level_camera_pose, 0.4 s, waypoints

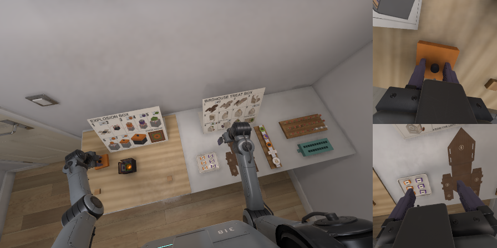R 247 788 198, 0 100 0, 98 0 20, 94. L -590 943 94, 0 100 1, 30 1 -95, 40. Base. Camera 989, 0 93 36, 100 0 0
R562697299500600500598500520094 L353736274500600501530501405040 B500500500

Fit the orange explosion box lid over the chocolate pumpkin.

L353735274500600501530501405000
